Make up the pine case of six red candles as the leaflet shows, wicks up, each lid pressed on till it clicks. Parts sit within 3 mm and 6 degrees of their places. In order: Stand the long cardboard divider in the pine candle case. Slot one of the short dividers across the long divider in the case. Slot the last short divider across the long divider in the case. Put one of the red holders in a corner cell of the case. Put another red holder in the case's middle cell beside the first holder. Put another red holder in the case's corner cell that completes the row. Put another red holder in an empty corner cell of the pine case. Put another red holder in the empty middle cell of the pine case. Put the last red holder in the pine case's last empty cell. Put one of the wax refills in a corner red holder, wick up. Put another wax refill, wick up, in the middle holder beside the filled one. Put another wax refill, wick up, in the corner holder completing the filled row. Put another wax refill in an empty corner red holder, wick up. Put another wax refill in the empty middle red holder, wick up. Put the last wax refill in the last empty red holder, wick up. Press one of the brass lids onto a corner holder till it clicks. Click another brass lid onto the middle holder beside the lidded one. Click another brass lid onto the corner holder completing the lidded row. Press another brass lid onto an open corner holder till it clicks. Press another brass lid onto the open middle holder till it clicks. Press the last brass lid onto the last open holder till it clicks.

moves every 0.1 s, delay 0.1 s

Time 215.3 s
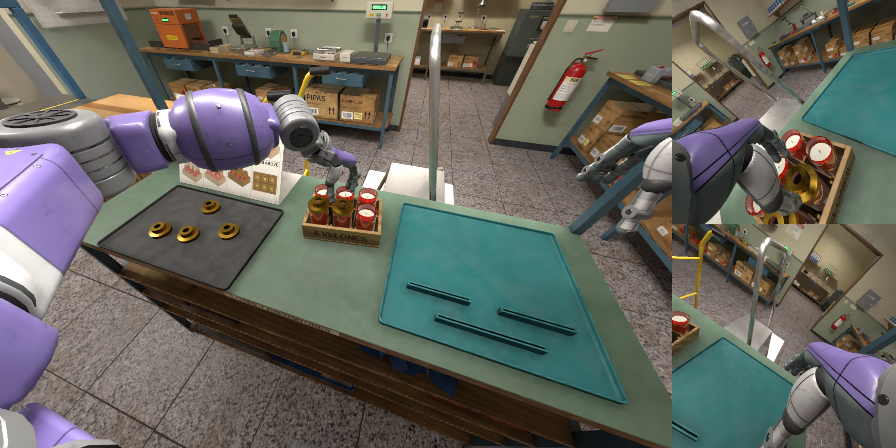C545 R594548311500600500533500594096t515488623i521606624m504606625r487607622e620521223 L502585363501600499432499427051t515487624i524421625m507420625r490460566e418533311

L451504499
L449511499500502500500
L448512500500502500500
L449513500500502500500
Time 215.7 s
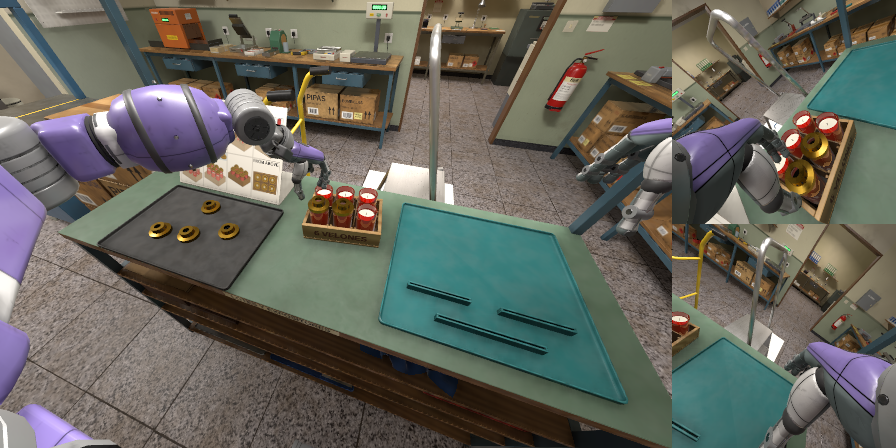C545 R594548311500600500533500595096t515488623i521606624m504606625r487607622e621521223 L482584363501600499430500428051t515487624i524421625m507420625r490460566e404533302

L449515500500502500500e476498476
L450517500500502501500
L450519500
L451521499500502500500
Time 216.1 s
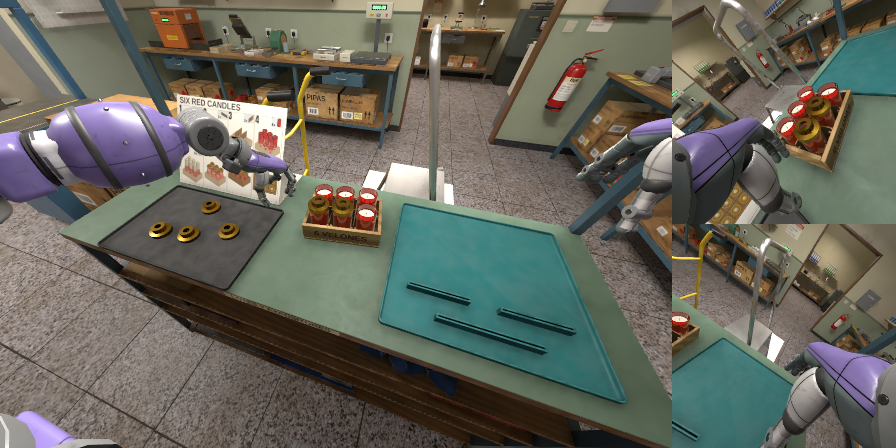C545 R594548311500600500533500595096t515488623i521606624m504606625r487607622e621521223 L457592363500600500428500431051t515487624i524421625m507420625r490460566e391533289

L451521500500502500500
L451522500500502500500
L451522499
L454521500500502501500
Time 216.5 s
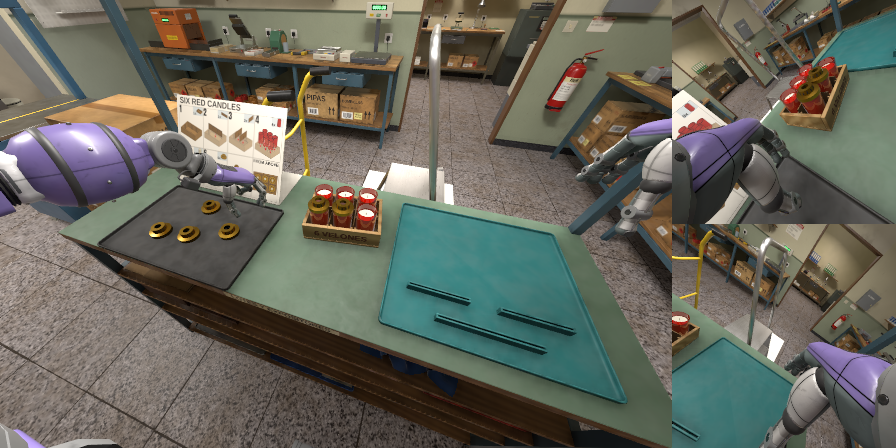C545 R594548311500600500533500594096t515488623i521606624m504606625r487607622e621521223 L436601362501600500426500433051t515487624i524421625m507420625r490460566e387534282

L460520500
L472518500
L483514500
L492509500
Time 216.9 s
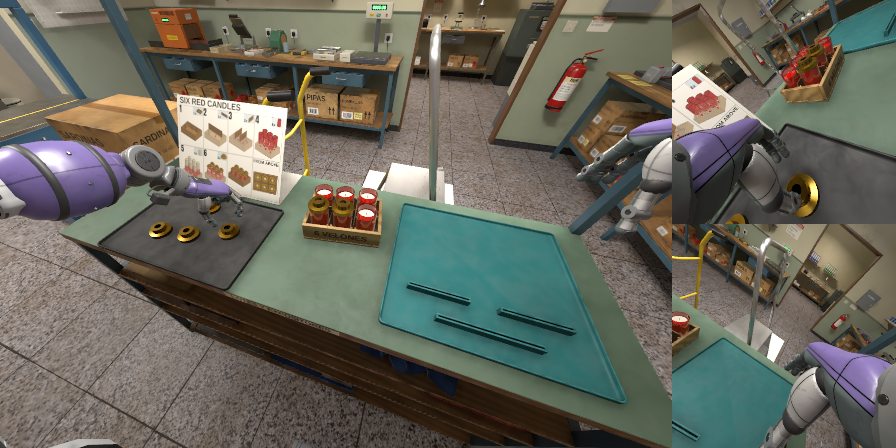C545 R594548311500600500533500595096t515488623i521606624m504606625r487607622e621521223 L422609362500600500425500434051t515487624i524421625m507420625r490460566e386535281

L498504500500501500500
L500501500
hold
hold
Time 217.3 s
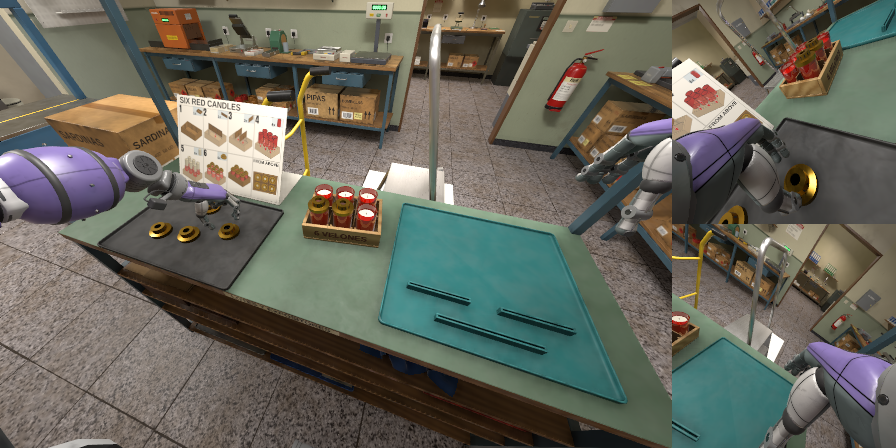C545 R594548311500600500533500594096t515488623i521606624m504606625r487607622e621521223 L420611362500600500424500434051t515487624i524421625m507420625r490460566e386536282

L500507499501500500500
L500514499
L500516500
L500512501
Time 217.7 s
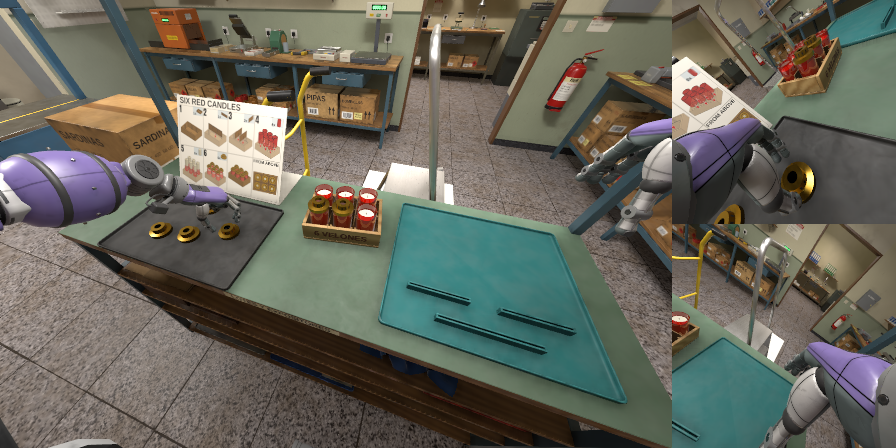C545 R594548311500600500533500595096t515488623i521606624m504606625r487607622e621521223 L420614362500600500424500434051t515487624i524421625m507420625r490460566e387537282

L500508500500499501500
L500504500
L500502500500500500500
hold
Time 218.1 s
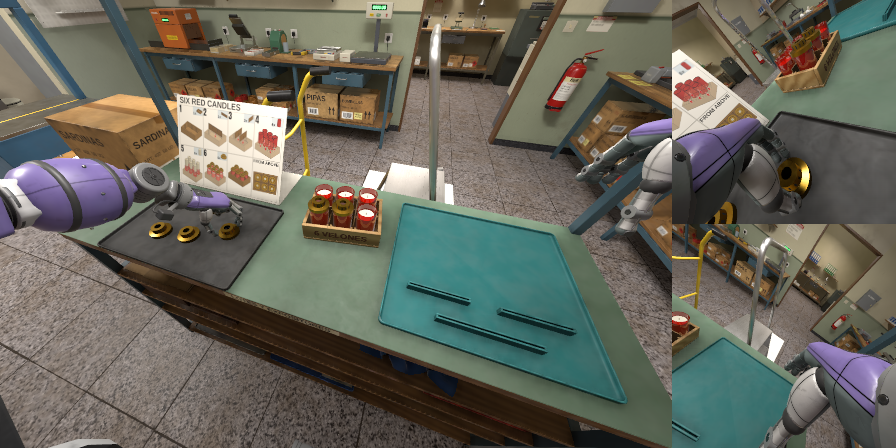C545 R594548311500600500533500595096t515488623i521606624m504606625r487607622e621521223 L420618362499600500425500434051t515487624i524421625m507420625r490460566e387538283

hold
hold
Lt500495500i500505500m500504500
hold
Lt500495500i500505500m500504500
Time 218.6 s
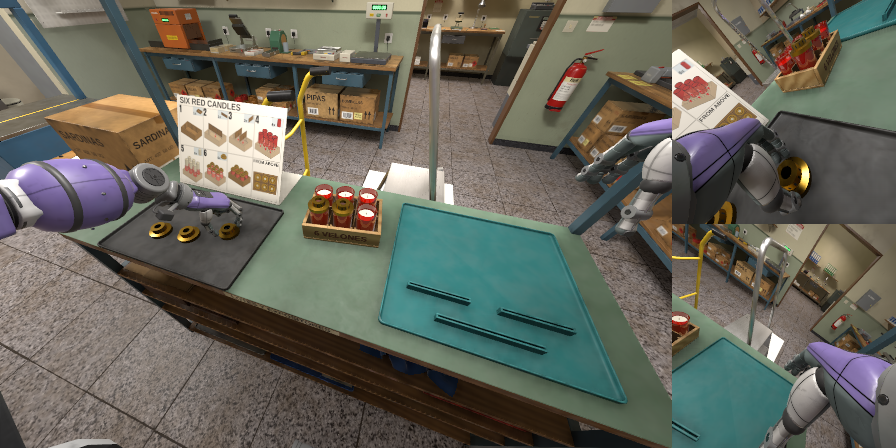C545 R594548311500600500533500594096t515488623i521606624m504606625r487607622e621521223 L420618362500600500425500434047t515485624i524423625m507422625r490460566e387538283

Lt500495500i500505500m500504500
Lt500496500i500504500m500504500
Lt500496500i500504500m500504500
Lt500496500i500504500m500504500
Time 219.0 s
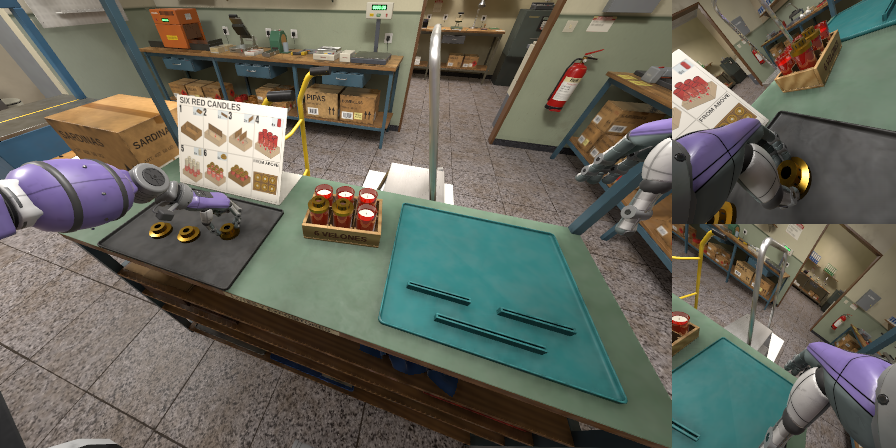C545 R594548311500600500533500594096t515488623i521606624m504606625r487607622e621521223 L420618362500600500425500434036t515479624i524429625m507427625r490460566e387538283

Lt500496500i500504500m500504500
Lt500495500i499500500m500504500
Lt500500499m500504501
Lt500493498i499504499m499502499
Lt501480495i499511498m499508497r500500498
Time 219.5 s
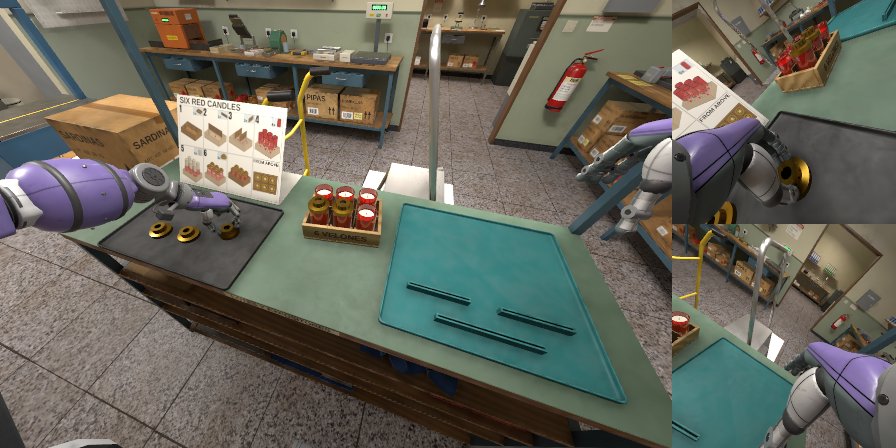C545 R594548311500600500533500594096t515488623i521606624m504606625r487607622e621521223 L420618362500600500425500434033t515478625i524429625m507431625r490460566e387538283

Lt503468490i498516496m499513494r500500497
Lt504465488i498517495m500515494
Li498518495r500500497
Lr500500497
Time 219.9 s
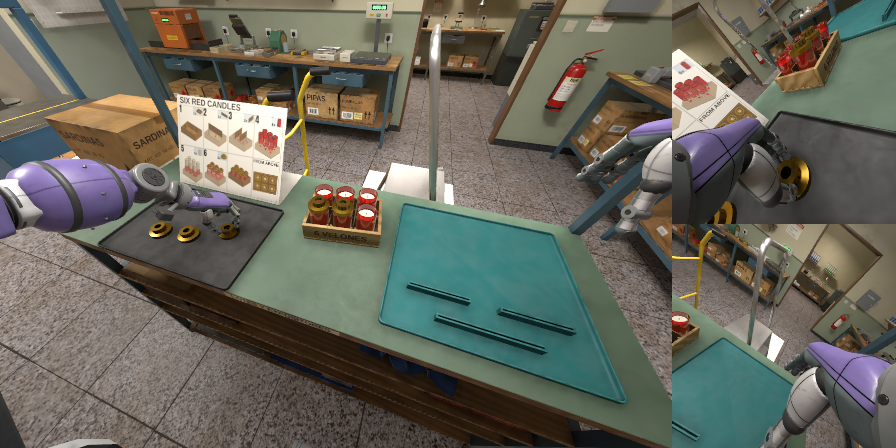C545 R594548311500600500533500594096t515488623i521606624m504606625r487607622e621521223 L420618362500600500425500434029t515475624i524431625m506432625r490460563e387538283

L501494500m499516494
L502485500r500500497
L510475500
L522470499500499500500r500499497
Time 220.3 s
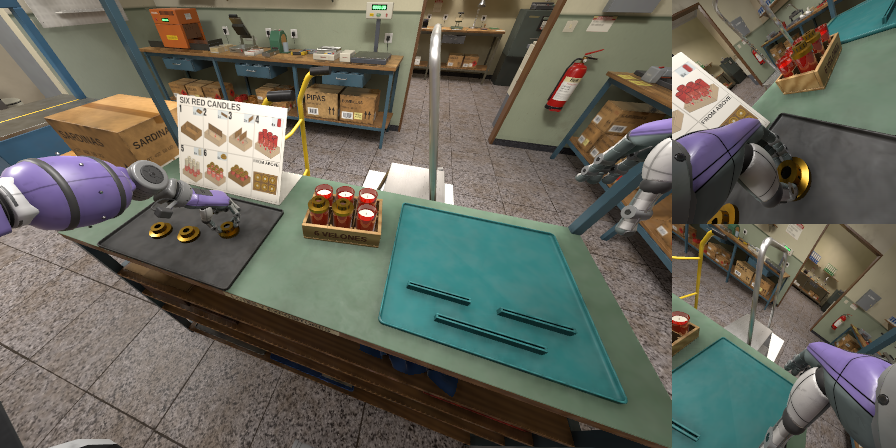C545 R594548311500600500533500594096t515488623i521606624m504606625r487607622e621521223 L420615362500600500425500434028t515475624i524431626m506432625r490460560e387537282

L535470499
L544472499500499500500
L548475499500499500500i497518494r500499499e505493509
L551476498500498499500
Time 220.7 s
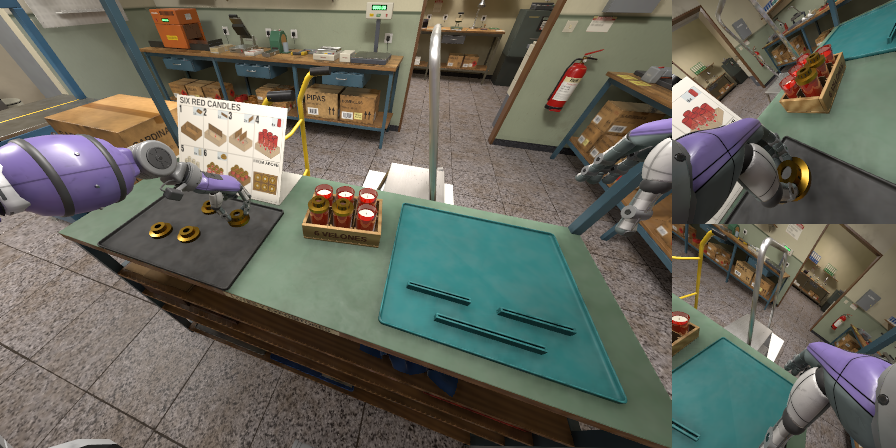C545 R594548311500600500533500594096t515488623i521606624m504606625r487607622e621521223 L436601362499600500426500433028t515475624i524432626m506432625r490459557e387534283

L551476499
L550477499499498500500m500515494r499499499
L551478499
L551481498500499500500
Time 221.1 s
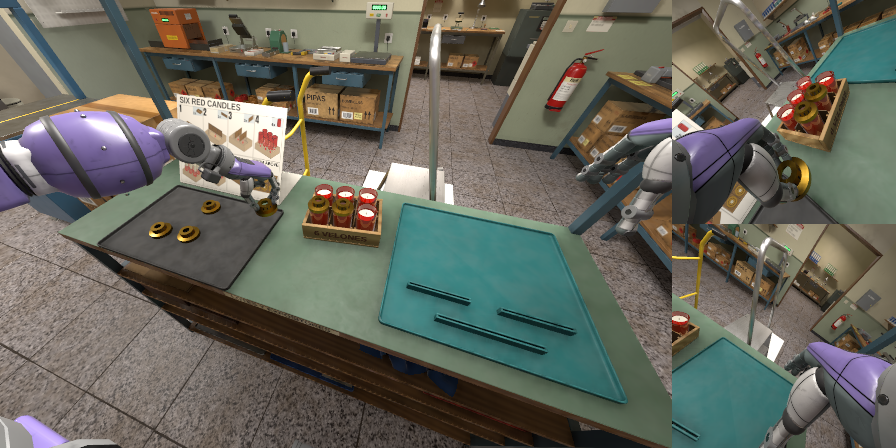C545 R594548311500600500533500594096t515488623i521606624m504606625r487607622e621521223 L458591361500600500428500431028t515475624i524432625m506432625r490458556e393533291

L552484498500498499500
L553489499
L555494499500499500500e531499527
L556497499501499500500e535498527
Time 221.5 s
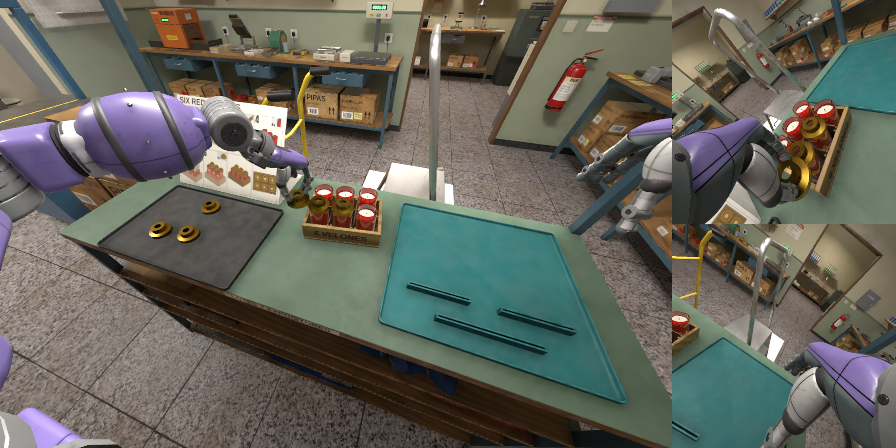C545 R594548311500600500533500594096t515488623i521606624m504606625r487607622e621521223 L478585361500600500429500430028t515475624i524432625m506432625r489457556e401533299

L555499498501498500500
L554500498500498500500
L553501499
L551503499500499500500
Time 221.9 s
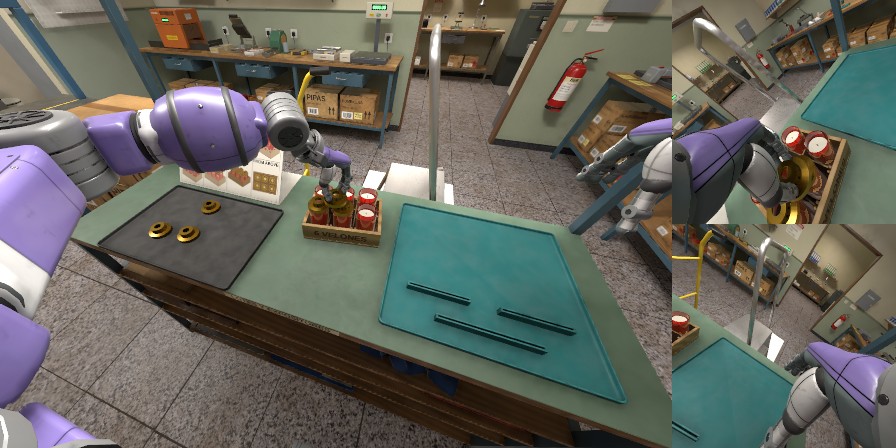C545 R594548311500600500533500594096t515488623i521606624m504606625r487607622e621521223 L505584360500600500431500428028t515475624i524432625m506432625r489457556e422533313

L539507499
L524512499501499500500e521503506
L510512499
L503507500
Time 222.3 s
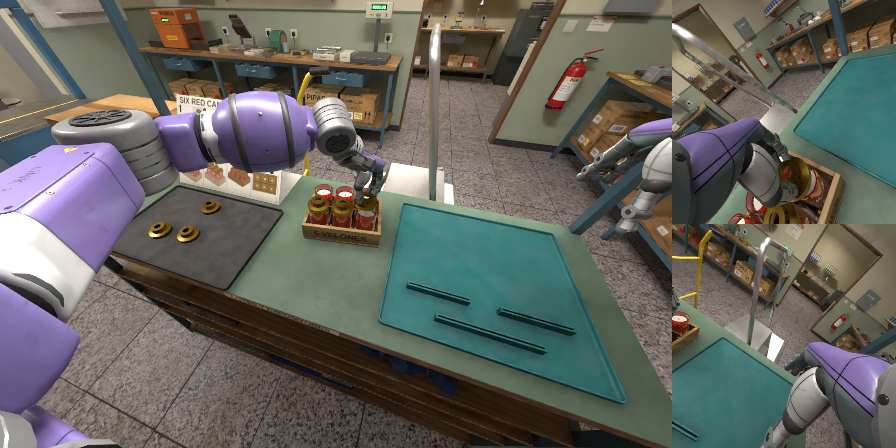C545 R594548311500600500533500594096t515488623i521606624m504606625r487607622e620521223 L519588360499600500432500427028t515475624i524432625m506432625r489457556e432535316

hold
L500500500
L500500500
hold
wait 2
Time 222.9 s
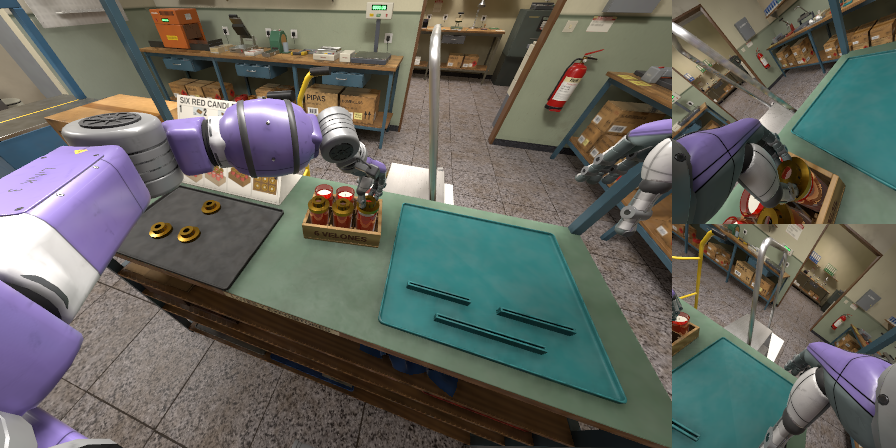C545 R594549311500600500533500594096t515488623i521606624m504606625r487607622e621521223 L520590360500600501432500427028t515475624i524432625m506432625r489457556e433536316

L497503498504500494500
L495507496508500489500
L495508496506500492500
L499506498503500497500
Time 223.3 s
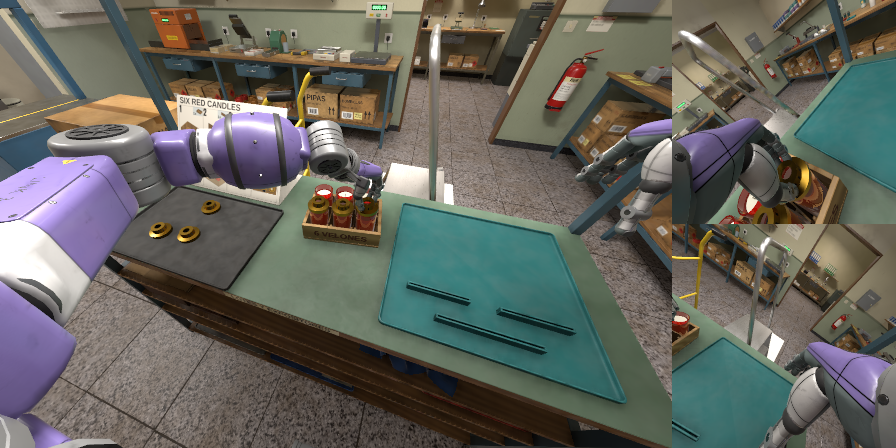C545 R594549311500600500533500595096t515488623i521606624m504606625r487607622e621521223 L519592359509599508433512427028t515475624i524432625m506432625r489457556e428538314

L502503501501500499500
L503503503499500500500
L502503503497500502500
L502503502496500504500
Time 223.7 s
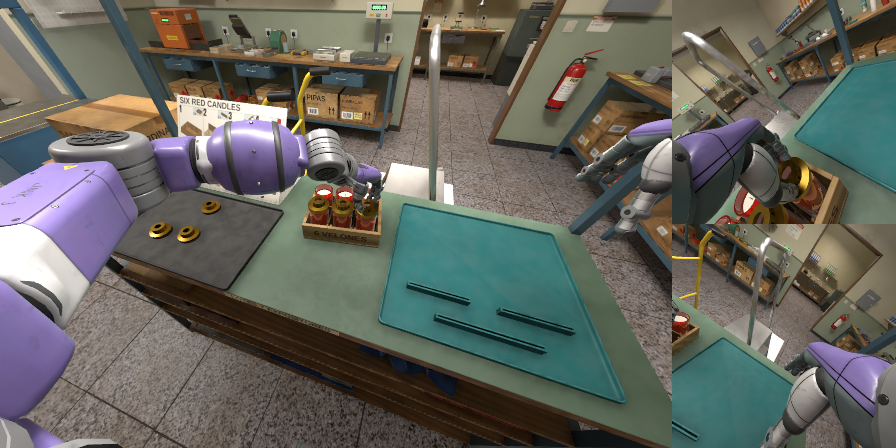C545 R594549311500600500533500594096t515488623i521606624m504606625r487607622e621521223 L520593360510599508433513427028t515475624i524432625m506432625r489457556e427540314

L502503502494500506500
L502504502493500507500
L501505501495500505500
L500508500
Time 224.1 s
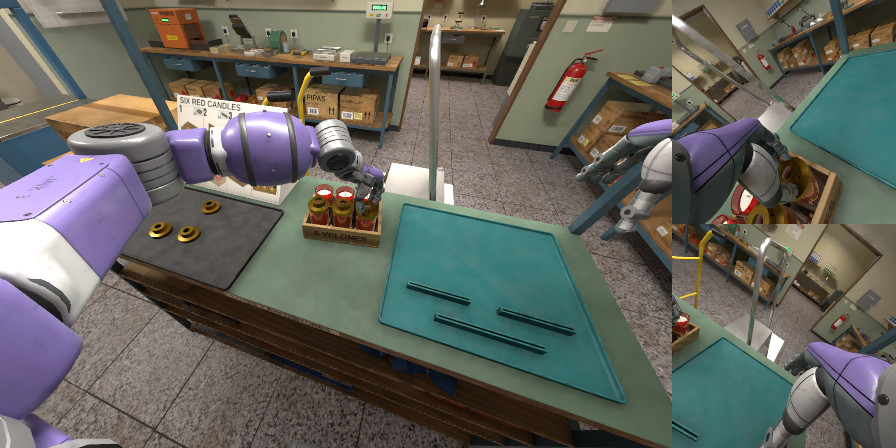C545 R594548311500600500533500594096t515488623i521606624m504606625r487607622e621521223 L520594360502600499432501427028t515475624i524432625m506432625r489457556e432539316

L499511500
L499515499
L499515500
L499513500
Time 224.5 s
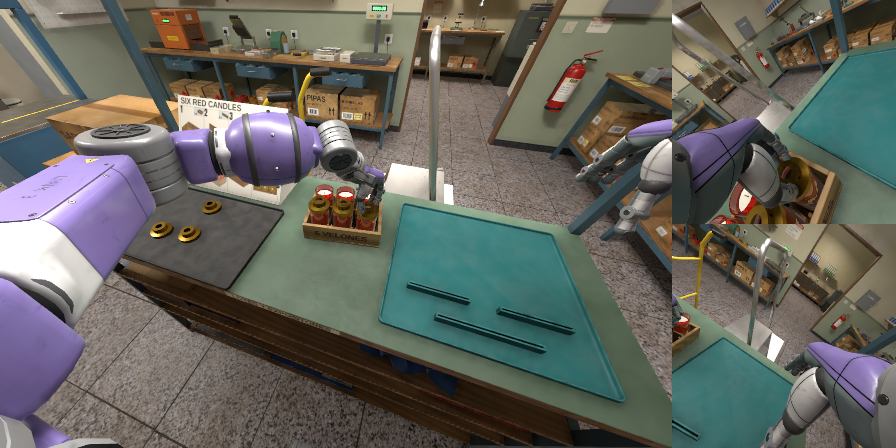C545 R595549311500600500533500595096t515488623i521606624m504606625r487607622e621521224 L521595361501600499432500427028t515476624i524432625m506433625r489457556e433539316

L499506500
L499498500e498495500
L499491500e497492500
L500485499e497492500
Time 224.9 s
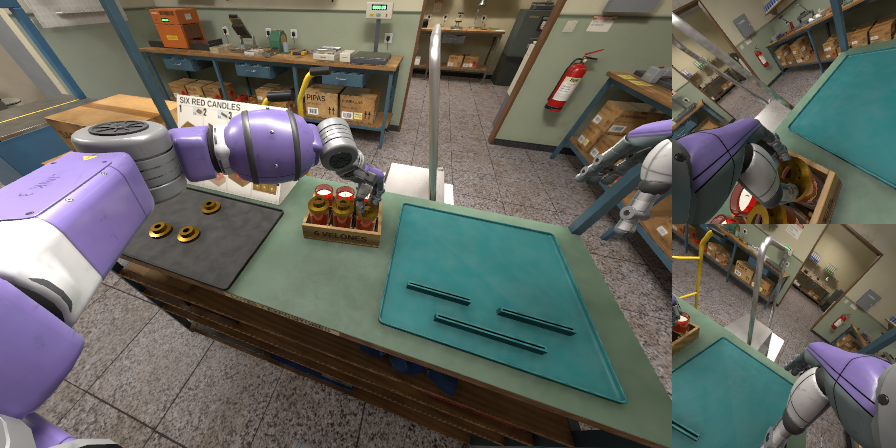C545 R594549311500600500533500594096t515488623i521606624m504606625r487607622e621521223 L520594360500600498432499427028t515476624i524432625m506433625r489457556e433538316

L500487499
L500493500
L500497501
hold
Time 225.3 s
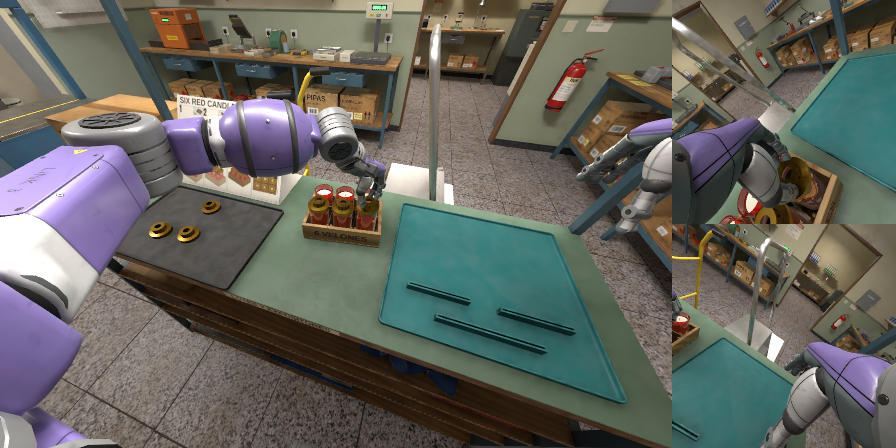C545 R594548311500600500533500594096t515488623i521606624m504606625r487607622e621521223 L520590360501600499432499427028t515476624i524432625m506433625r489457556e433536316

hold
hold
L501505501
L502510502
L502511501
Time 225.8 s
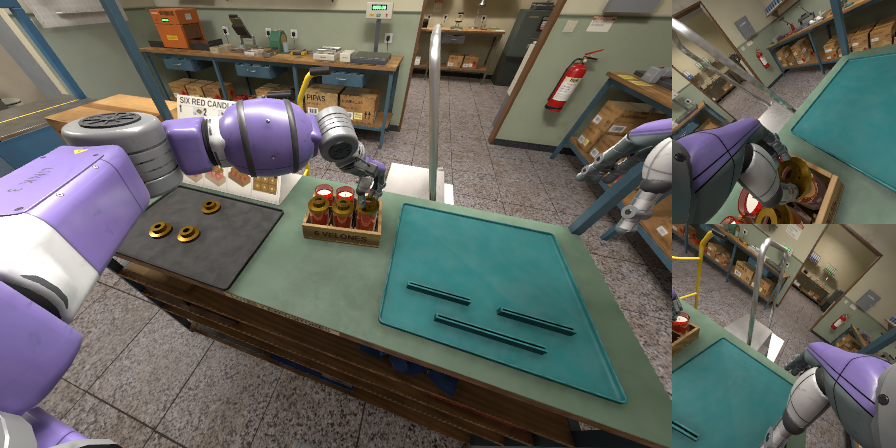C545 R594548311500600500533500594096t515488623i521606624m504606625r487607622e621521223 L520591360501600499432499427028t515476624i524432625m506433625r489457556e433537316

L501508500
L500505499
L500503500
L500502500
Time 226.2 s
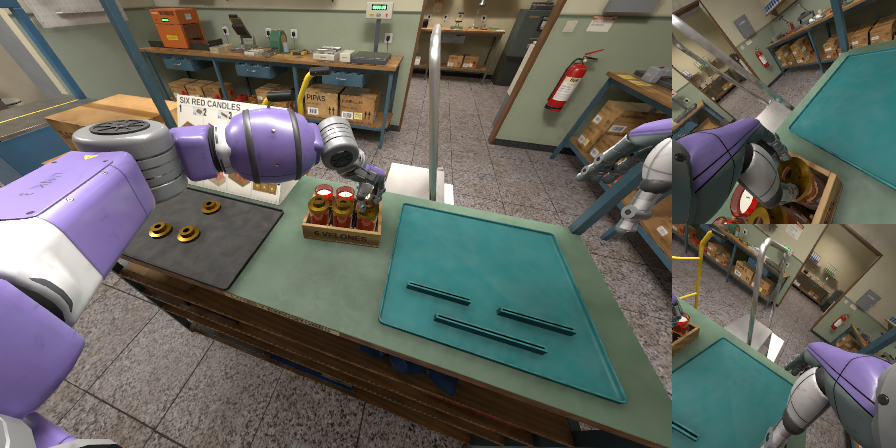C545 R594548311500600500533500594096t515488623i521606624m504606625r487607622e621521223 L521594360501600499432499427028t515476624i524432625m506433625r489457556e434538316

hold
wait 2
Lt501482495i499509498m500507497
L499500500t500501500i500501500m500501500
L499499500i500499500m500499500
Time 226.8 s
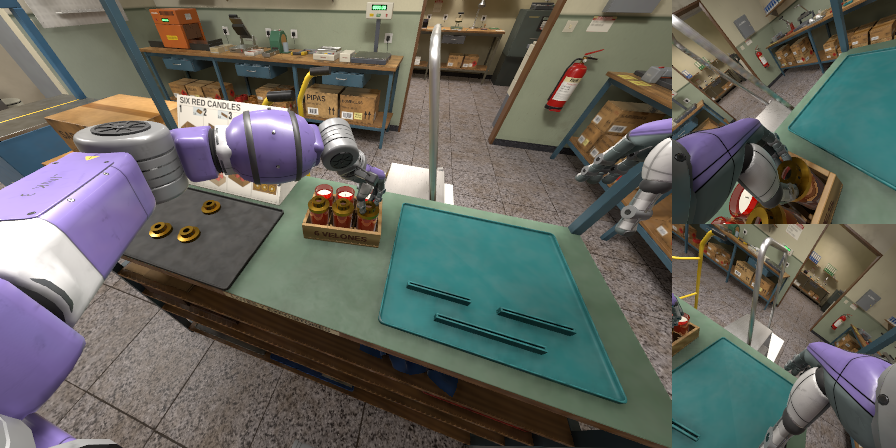C545 R594548311500600500533500594096t515488623i521606624m504606625r487607622e621521223 L521595360501600499432499427029t515476624i524432625m506433625r489457556e434538316

L500498500t500501500i500498500m500499500
L500496500t500501500i500498500m500498500
L501494500t500502500i500497500m500497500
L500495500t500508500i499491500m500491500r500501504
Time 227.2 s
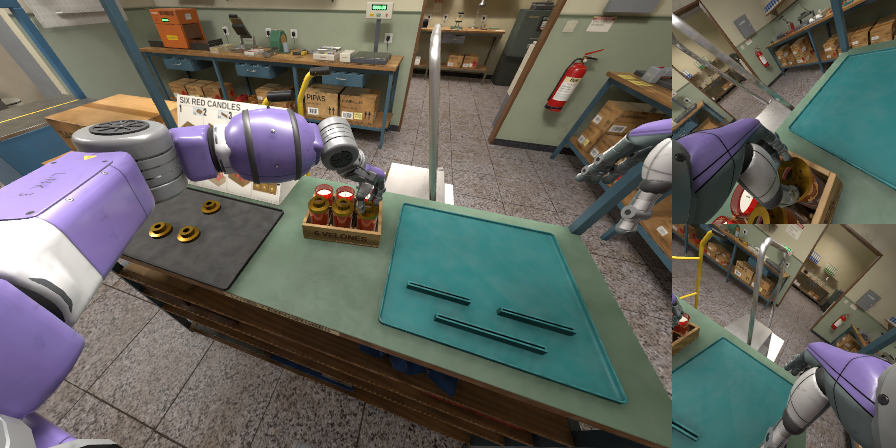C545 R594548311500600500533500594096t515488623i521606624m504606625r487607622e621521223 L521594360501600499432499427034t515479625i524429625m506430625r489457556e433538316

L500497500t500508500i499490500m500491500r501502506
Li500494500m500493500r501502508
Lt500502500
L500500500r500501504
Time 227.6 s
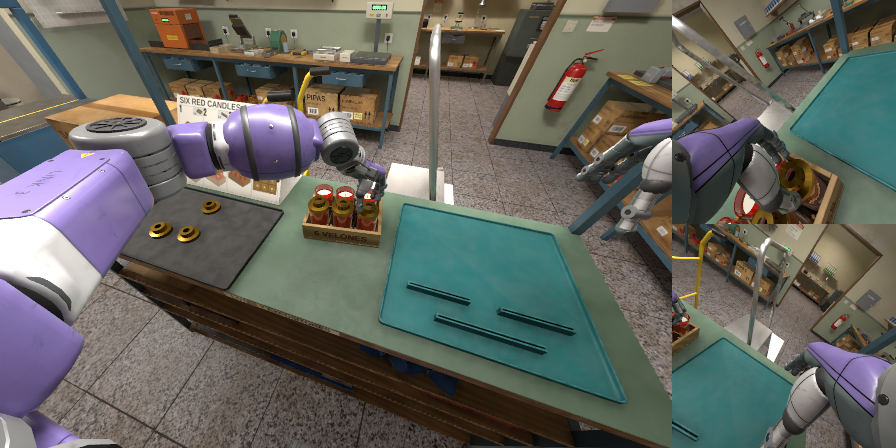C545 R594548311500600500533500594096t515488623i521606624m504606625r487607622e621521223 L521592360501600499432500427050t515486625i523420626m506421625r490459561e433537316

hold
L500498500
L500489500r500500501
L497479500
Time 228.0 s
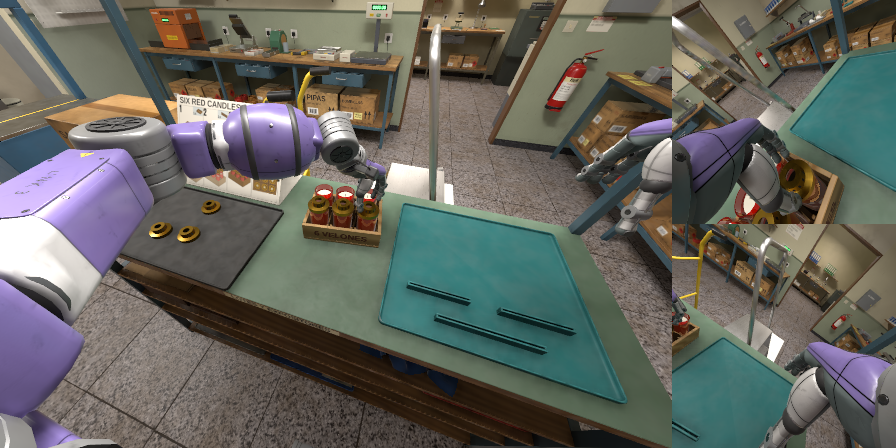C545 R594548311500600500533500594096t515488623i521606624m504606625r487607622e621521223 L521591360501600499432499427051t515486625i524420626m506421625r490460565e433537316

L484475504500498500500
L470478507500495500500e477486494
L457490510500493500500e468491489
L450501512500493500500e465499486
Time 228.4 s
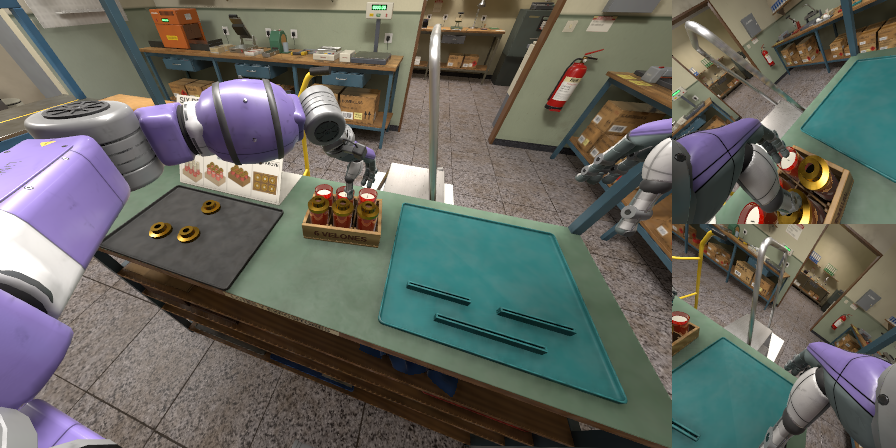C545 R594548311500600500533500595096t515488623i521606624m504606625r487607622e621521223 L511582362501600499436500423051t515486625i524420626m506421625r490460566e427532315

L447506512500492500500e466502484
L446508512500492500500e467502482
L447507513500492500500e470501482
L446509513499491501500e473501482
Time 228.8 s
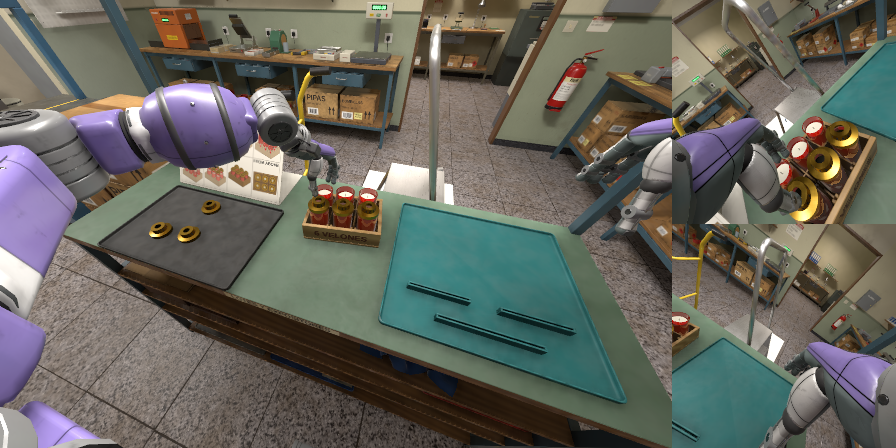C545 R594548311500600500533500595096t515488623i521606624m504606625r487607622e621521223 L488584368501600499445500416051t515486625i524420626m506421625r490460566e413532308

L447509512500492501500e476501482
L447509512500492500500
L447513512500492500500
L448514513500491500500
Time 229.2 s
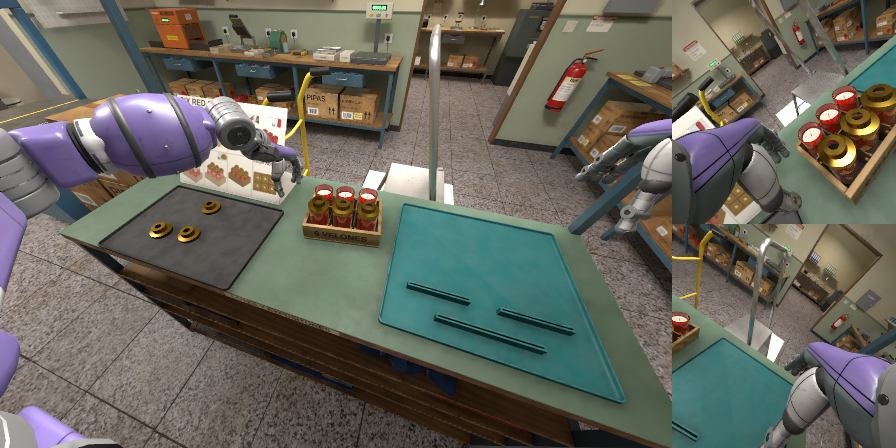C545 R595549311500600500533500595096t515488623i521606624m504606625r487607622e621521223 L465589373501600499456500410051t515486625i524420626m506421625r490460566e402533300

L448515512500491500500
L448515512500492501500
L447515512500492501500
L448515512501492500500
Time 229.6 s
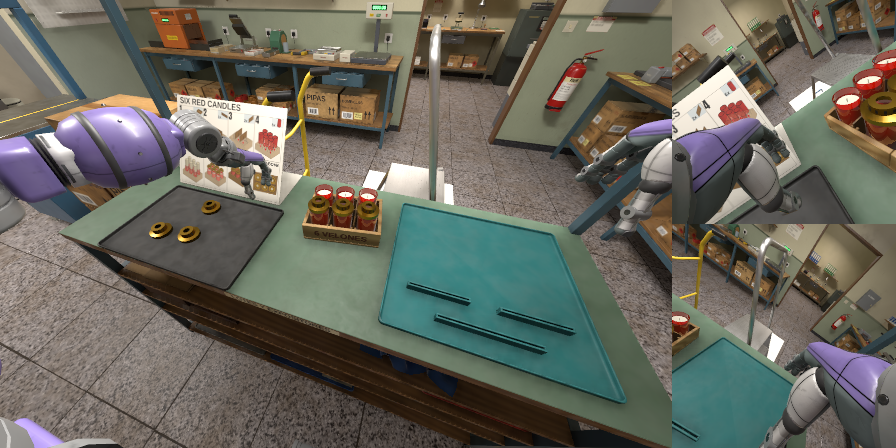C545 R595549311500600500533500594096t515488623i521606624m504606625r487607622e621521223 L440596379501600499469499405051t515486625i524420626m506421625r490460566e395535293

L447515513501491500500e495500495
L447516513500491501500
L449515512500492501500
L449515511500492500500
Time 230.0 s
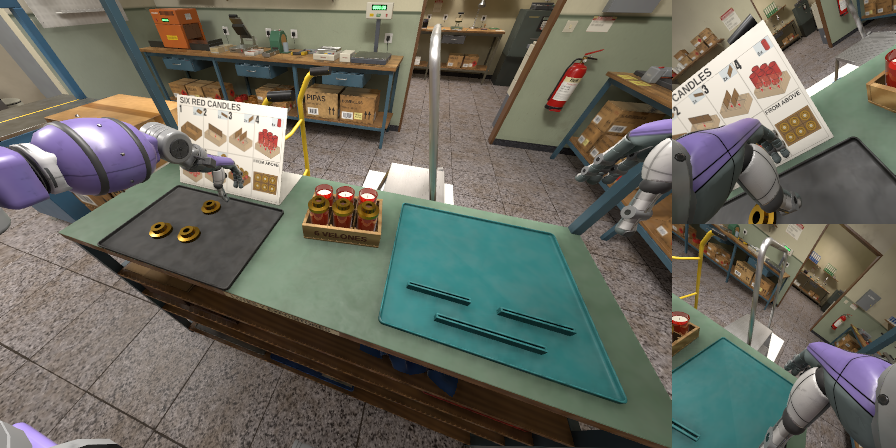C545 R594548311500600500533500594096t515488623i521606624m504606625r487607622e621521223 L420602384501600499480499402051t515486625i524420626m506421625r490460566e393535291

L451514512501492500500
L455515511501493501500
L468515508501495501500
L482513504500497501500
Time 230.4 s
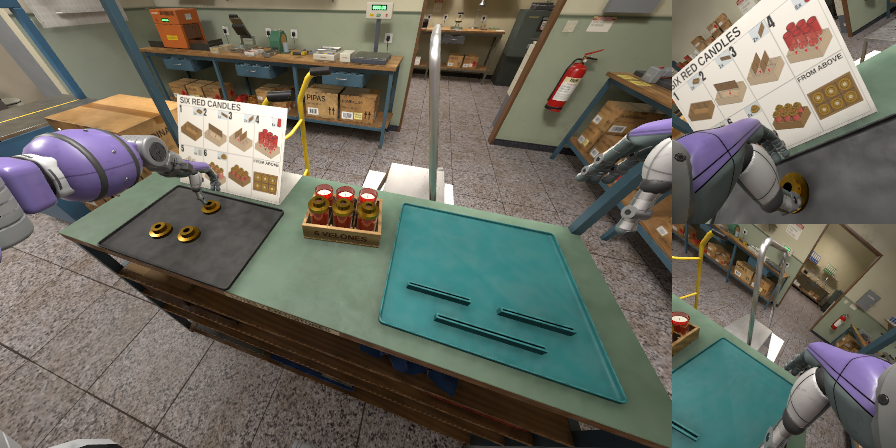C545 R594548311500600500533500594096t515488623i521606624m504606625r487607622e621521223 L398609389501600500491500400051t515486625i524420626m506421625r490460566e396540294

L492508502500498500500
L496503501
hold
hold
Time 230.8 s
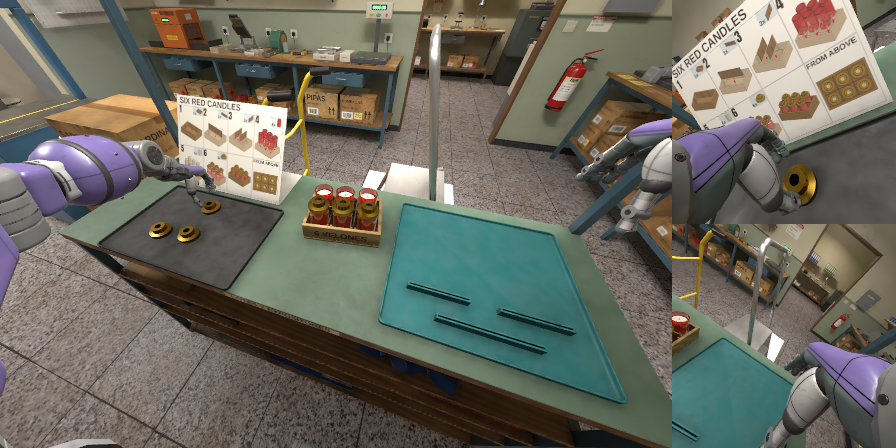C545 R594548311500600500533500594096t515488623i521606624m504606625r487607622e621521223 L396611389501600500493500400051t515486625i524420626m506421625r490460566e397541295

hold
L500507500500500501500
L499514500
L499515500500500501500
L499511500
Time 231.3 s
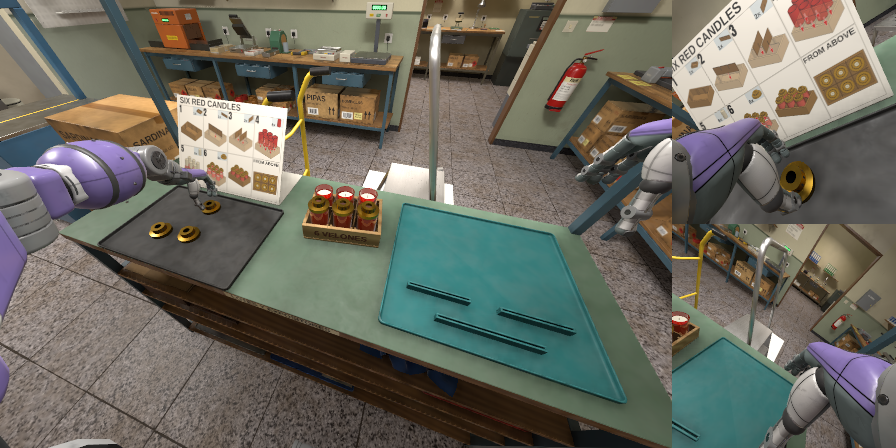C545 R594548311500600500533500594096t515488623i521606624m504606625r487607622e621521223 L396615389500600500493500400051t515486625i524420626m506421625r490460566e398543295

L500507500
L500504500
L500503500
hold
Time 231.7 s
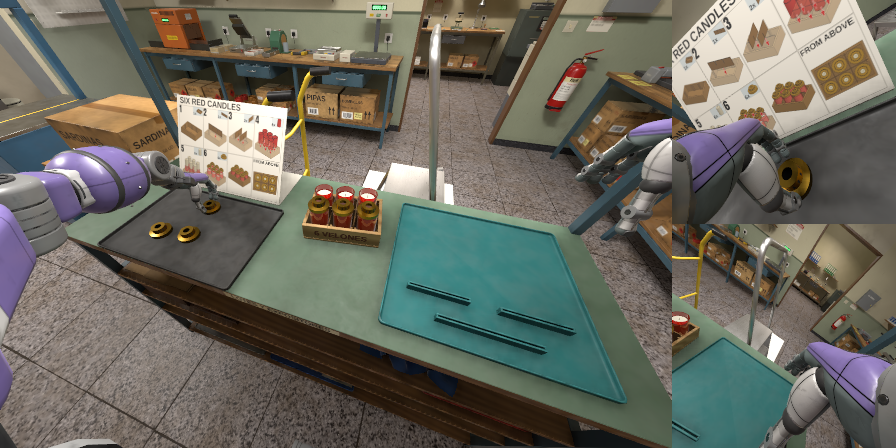C545 R594548311500600500533500595096t515488623i521606624m504606625r487607622e621521223 L396618389499600500493500400051t515486625i524420626m506421625r490460566e399544296

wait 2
Lt500495500i500505500m500505500
hold
Lt500495500i500505500
Lt500495500i500506500m500505500
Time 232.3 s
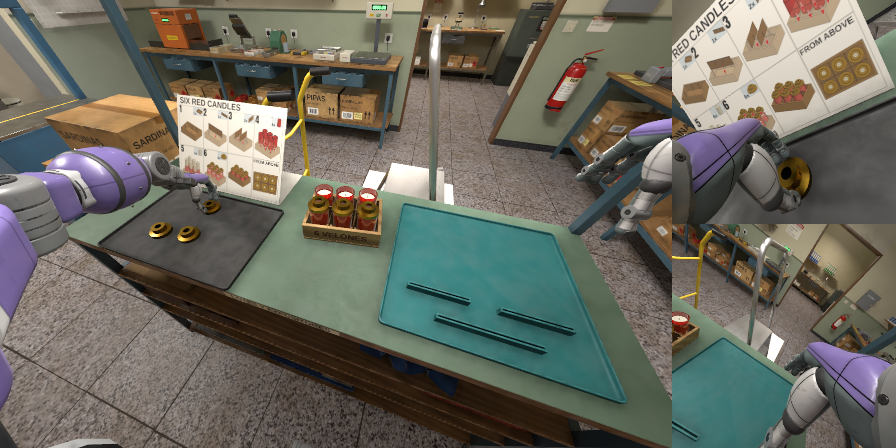C545 R594548311500600500533500594096t515488623i521606624m504606625r487607622e621521223 L396618389499600500493500400044t515483625i524424626m506424625r490460566e400545296

Lt500495500i500506500
Lt500495500i500506500m500505500
Lt500499500i500506500m500505500
Li500501499
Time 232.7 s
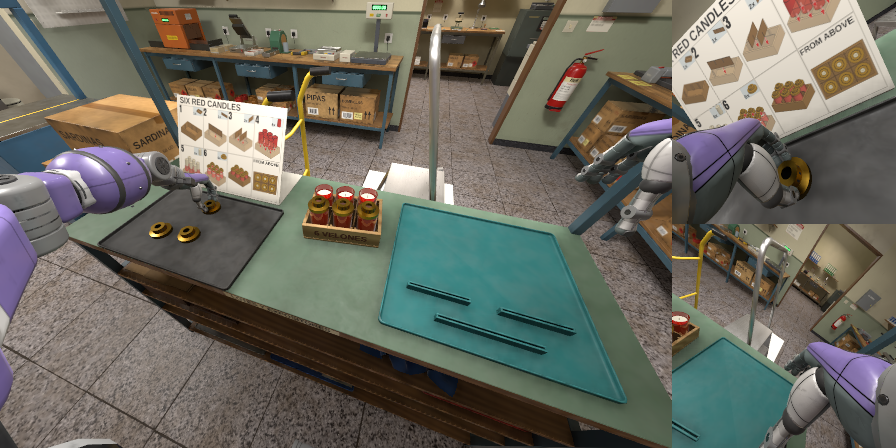C545 R594548311500600500533500594096t515488623i521606624m504606625r487607622e621521223 L396618389499600500493500400034t515479625i524430626m506429625r490460566e400545296

Lt500501499m500505500
Lm500505500
Lt501485497i499507499m500505498r500500499
Lt502474494i498512498m499508497r500500497
